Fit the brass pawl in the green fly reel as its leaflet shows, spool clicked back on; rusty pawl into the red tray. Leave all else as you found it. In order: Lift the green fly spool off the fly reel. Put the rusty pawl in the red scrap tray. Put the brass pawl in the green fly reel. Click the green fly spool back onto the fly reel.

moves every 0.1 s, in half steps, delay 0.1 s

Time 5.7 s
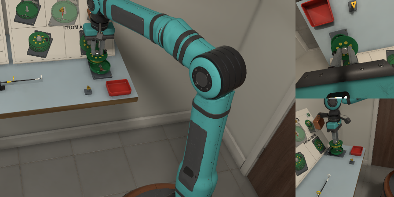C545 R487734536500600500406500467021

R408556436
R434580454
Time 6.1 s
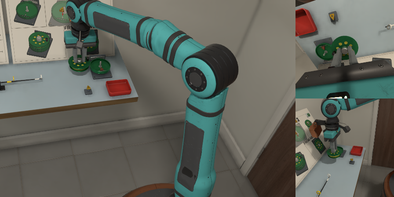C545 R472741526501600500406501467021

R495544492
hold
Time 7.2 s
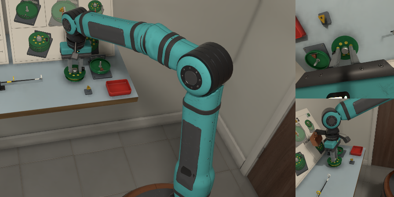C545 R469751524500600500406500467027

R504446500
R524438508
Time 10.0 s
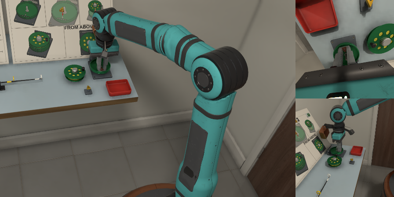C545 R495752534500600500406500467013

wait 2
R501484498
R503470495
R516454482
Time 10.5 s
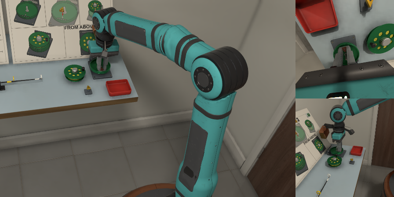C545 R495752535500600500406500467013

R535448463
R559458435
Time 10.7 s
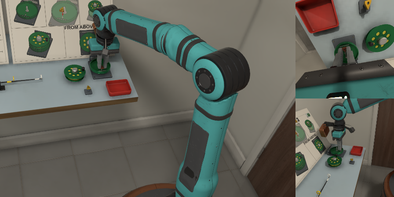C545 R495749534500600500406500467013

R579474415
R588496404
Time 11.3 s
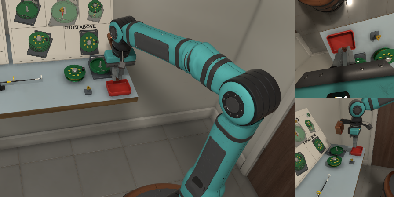C545 R512747515499600500406500467013

hold
hold
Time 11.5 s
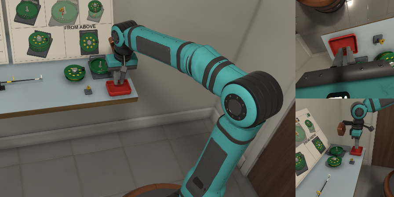C545 R513749514500600500406500467013

hold
hold
R501514498
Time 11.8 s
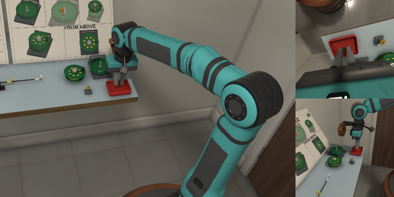C545 R514750513500600500406500467013

R501528498
R501538498
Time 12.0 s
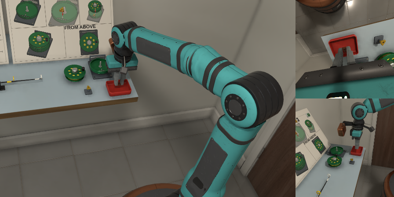C545 R514750513500600500406500467013

R500534500
R501522498
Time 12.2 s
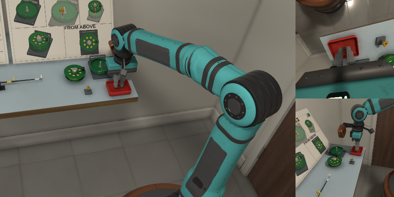C545 R514752513500600500406500467013

hold
R501502498
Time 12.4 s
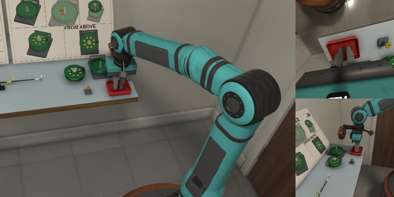C545 R514756514500600500406500467013

hold
hold
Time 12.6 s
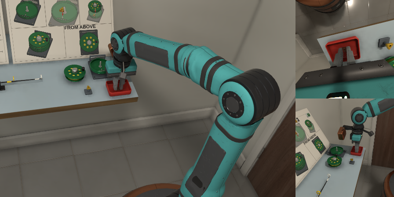C545 R513756513500600500406500467013

R501498498500500500511
hold
hold
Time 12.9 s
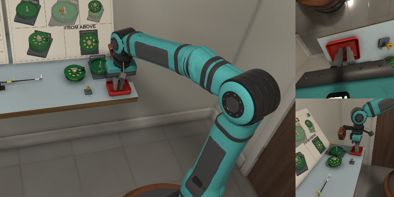C545 R513756514500600500406500467013

hold
R501490498
R501476498
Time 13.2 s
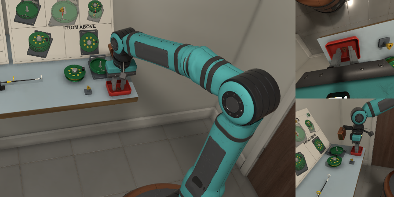C545 R513756513500600500406500467024

R493452496
R478426491
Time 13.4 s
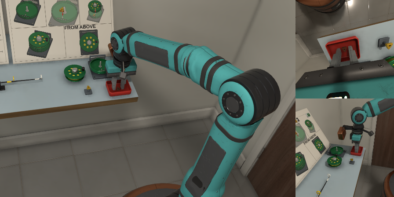C545 R513755514500600500406500467024

R448422482
R412438471
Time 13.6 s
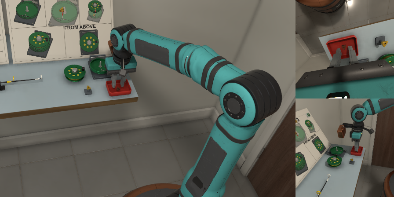C545 R512751513500600500406500467024

R386466464
R370488459
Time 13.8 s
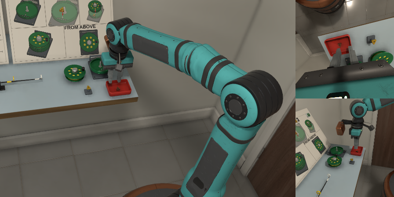C545 R509746512500600500406500467024

R383504465
R412516471
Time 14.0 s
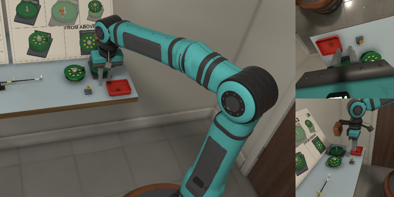C545 R497743509500600500406500467024

R448520482
R476514490
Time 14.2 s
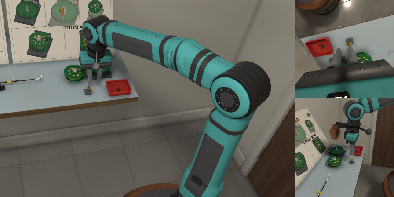C545 R488744507501600500406501467024

hold
hold
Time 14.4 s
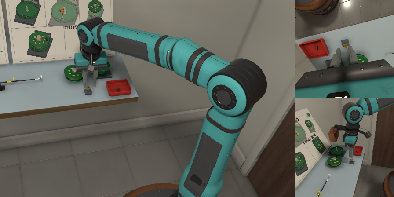C545 R485746506500600500406500467024

hold
hold
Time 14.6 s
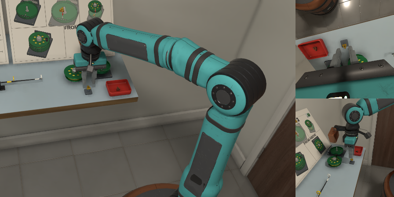C545 R485746506500600500406500467024

R501512498
R501526498
R501532498
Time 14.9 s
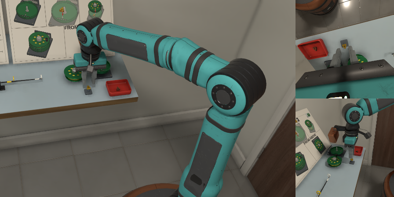C545 R485747506500600500406500467024

R501530498
R501518498
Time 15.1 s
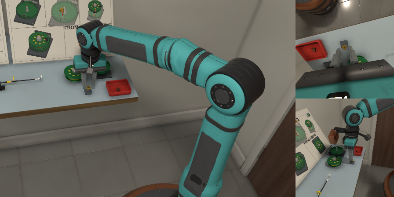C545 R485750506500600500406500467024

hold
hold
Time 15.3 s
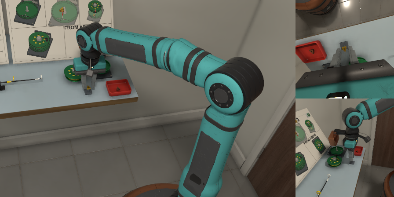C545 R485752506500600500406500467024

hold
R503498499500500500476
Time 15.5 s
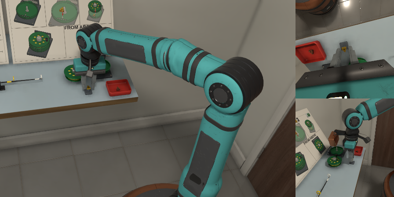C545 R485752506500600500406500467024

hold
hold
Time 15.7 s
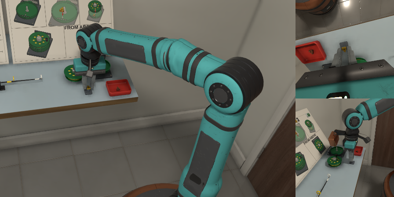C545 R485752506500600500406500467013

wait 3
R502484497
R502472501
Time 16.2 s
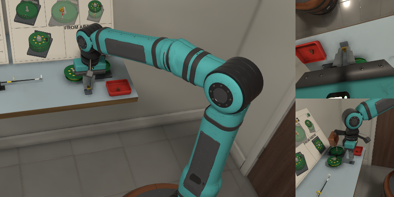C545 R485752506500600500406500467013

R508454521
R517448548
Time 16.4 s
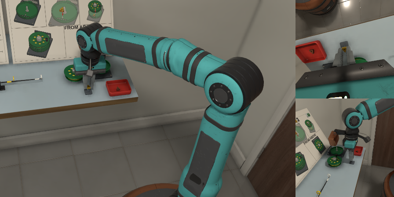C545 R485751506500600500406500467013

R530456585
R538474613
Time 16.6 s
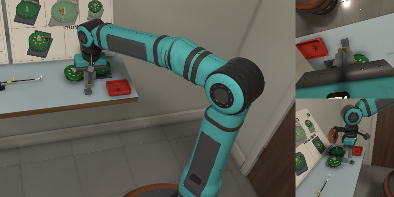C545 R486747508500600500406500467013

R543496628
R541512627
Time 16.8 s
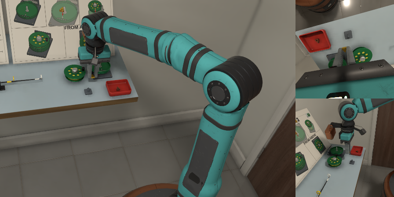C545 R489744516500600500406499467013

R532526596
R523532561
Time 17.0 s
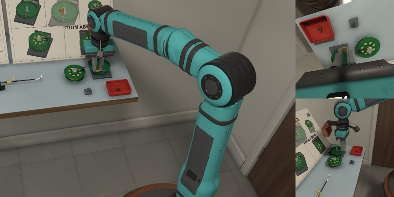C545 R491745524500600499406499467013

R511526528
R505514510
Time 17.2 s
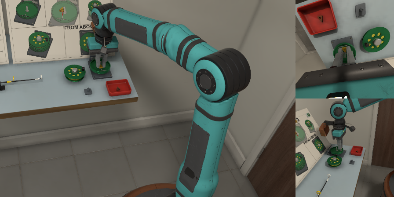C545 R494747533500600499406500467013

hold
hold
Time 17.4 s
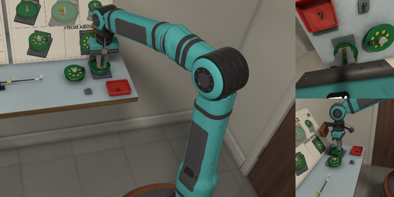C545 R494749535500600500406500467013

hold
R504500498
R504504498
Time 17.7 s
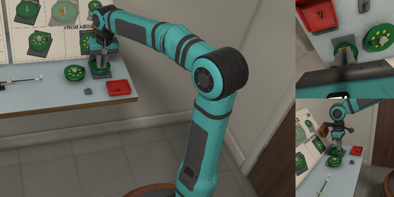C545 R495750535500600500406500467013

R504508498
R503510499
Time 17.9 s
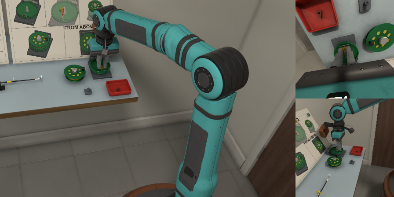C545 R495750535500600500406500467013

R501510498
R501510498
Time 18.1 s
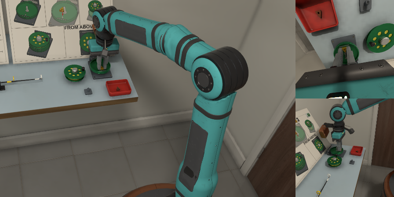C545 R495751535500600500406500467013

hold
R501502498
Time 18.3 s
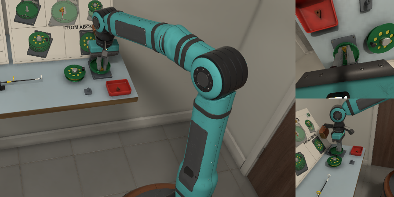C545 R495752535500600500406500467013

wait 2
R501500498502500501510
R501500498502500501507
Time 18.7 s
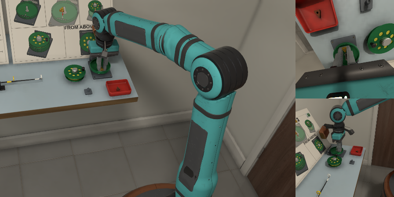C545 R495752535500600500406500467013

hold
hold
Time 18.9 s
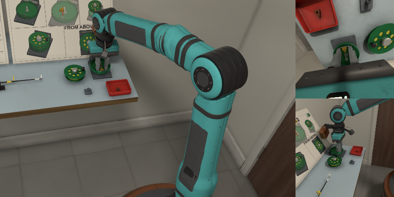C545 R495752535500600500406500467020

R501492498
R501478498
R495456497
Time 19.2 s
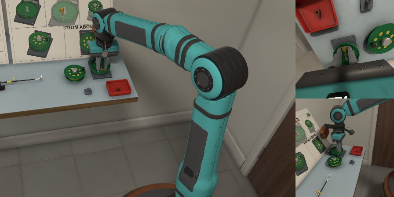C545 R495752535500600500406500467020

R483428489
R455424477
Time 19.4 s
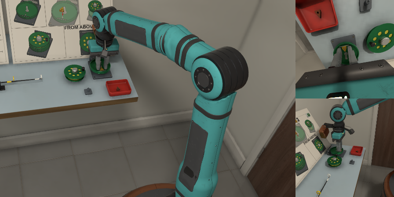C545 R495750535500600500406500467020

R423438464
R399464454500500500507
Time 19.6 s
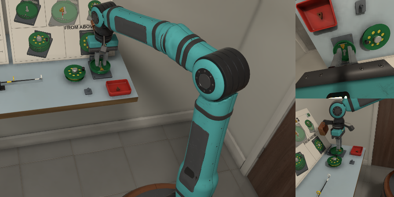C545 R492744534500600501406500467020

R386484448
R398498453
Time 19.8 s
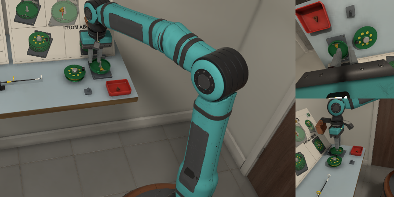C545 R485740531500600501406500467027

R422504463
R451510477
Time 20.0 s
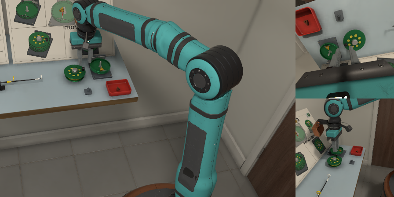C545 R476740527500600501406500467027

R475506487
hold
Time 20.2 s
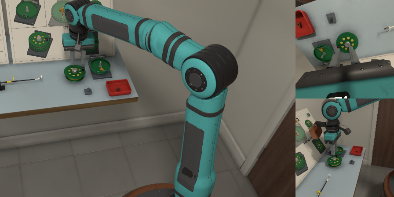C545 R471741525500600501406500467027

hold
hold
